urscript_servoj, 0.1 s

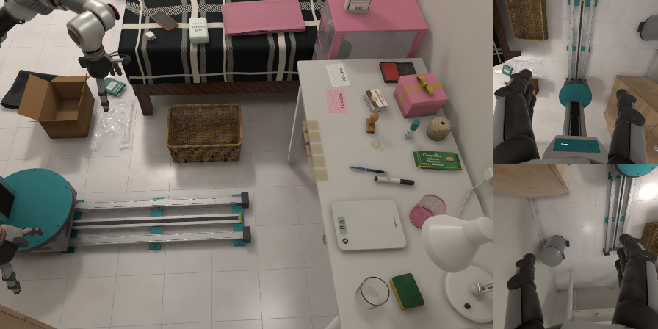R joints 161 71 -135 110 117 -106 -55, 446 -503 214, 0 0 -100, 0 100 0, 126, tips 0 -75 145, 23 74 147, 0 74 147, -23 74 147. L joints 125 9 -113 55 -52 98 -49, 598 43 247, 0 0 -100, 0 -100 0, 126, tips 0 76 145, 23 -74 147, 0 -74 147, -23 -74 147. Torso joints 454. Base. Camera 986 -848 1215, 4 52 -85, 100 -4 2
servoj([2.8169, 1.2367, -2.3481, 1.9262, 2.0412, -1.8549, -0.9633]) # right
rq_move(0) # right
set_thumb([0.000, -0.075, 0.145]) # right
set_index([0.023, 0.074, 0.147]) # right
set_middle([0.000, 0.074, 0.147]) # right
set_ring([-0.023, 0.074, 0.147]) # right
servoj([2.1880, 0.1496, -1.9763, 0.9567, -0.9118, 1.7022, -0.8467]) # left
rq_move(0) # left
set_thumb([0.000, 0.076, 0.145]) # left
set_index([0.023, -0.074, 0.147]) # left
set_middle([0.000, -0.074, 0.147]) # left
set_ring([-0.023, -0.074, 0.147]) # left
set_torso([0.454])
set_base([0.000, 0.000, 0.0000])

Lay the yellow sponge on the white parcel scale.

servoj([2.8130, 1.2336, -2.3487, 1.9227, 2.0415, -1.8526, -0.9653]) # right
servoj([2.1853, 0.1475, -1.9773, 0.9506, -0.9114, 1.7039, -0.8502]) # left
set_base([0.025, 0.000, -0.0068])
